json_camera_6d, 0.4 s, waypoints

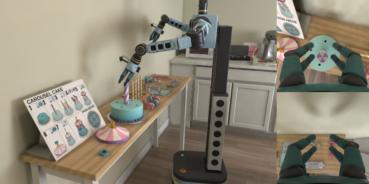R 136 -485 2403, -46 77 44, 39 -27 88, 34, tips 19 -25 131, 19 25 131, -19 25 131, -19 -25 131. L -86 -65 1545, -47 81 34, 18 -29 94, 46, tips 19 32 131, 19 -31 131, -19 -31 131, -19 30 131. Base. Camera 1483, 0 -96 -29
{"right": {"position": [0.136, -0.485, 2.403], "rotation": [-0.799, -0.575, 0.175, 0.390, -0.273, 0.879], "gripper": 0.034, "thumb": [0.019, -0.025, 0.131], "index": [0.019, 0.025, 0.131], "middle": [-0.019, 0.025, 0.131], "ring": [-0.019, -0.025, 0.131]}, "left": {"position": [-0.086, -0.065, 1.545], "rotation": [-0.862, -0.507, 0.007, 0.178, -0.289, 0.941], "gripper": 0.046, "thumb": [0.019, 0.032, 0.131], "index": [0.019, -0.031, 0.131], "middle": [-0.019, -0.031, 0.131], "ring": [-0.019, 0.030, 0.131]}, "base": [0.000, 0.000, 0.000]}

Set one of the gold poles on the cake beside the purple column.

{"right": {"position": [0.136, -0.486, 2.403], "rotation": [-0.799, -0.576, 0.176, 0.390, -0.272, 0.880], "gripper": 0.034, "thumb": [0.019, -0.025, 0.131], "index": [0.019, 0.025, 0.131], "middle": [-0.019, 0.025, 0.131], "ring": [-0.019, -0.025, 0.131]}, "left": {"position": [-0.071, -0.122, 1.582], "rotation": [-0.820, -0.554, 0.143, 0.344, -0.276, 0.898], "gripper": 0.044, "thumb": [0.019, 0.031, 0.131], "index": [0.019, -0.030, 0.132], "middle": [-0.019, -0.030, 0.132], "ring": [-0.019, 0.031, 0.132]}, "base": [0.000, 0.000, 0.000]}
